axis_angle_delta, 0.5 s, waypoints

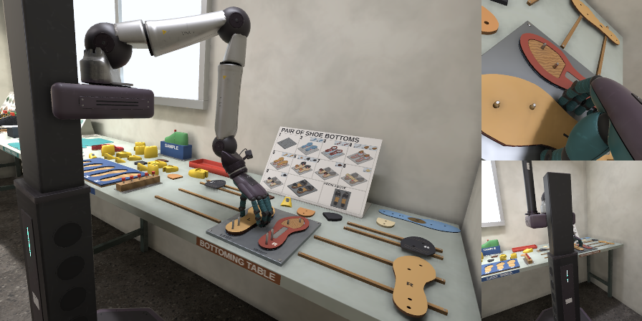R 319 -346 26, 2 1 -100, 8 -100 0, 67, tips 15 5 125, 21 87 125, 4 87 126, -12 86 122, -27 87 110. Base. Camera -324 -771 378, 77 59 -23, 62 -78 7

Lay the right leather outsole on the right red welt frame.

position: 0.0 -0.1 6.2; gripper: 6.4; thumb: 0.0 0.2 0.0; index: 0.0 -0.1 0.0; middle: 0.1 0.0 0.0; little: -0.1 0.2 0.0
base: 0.0 0.0 0.0
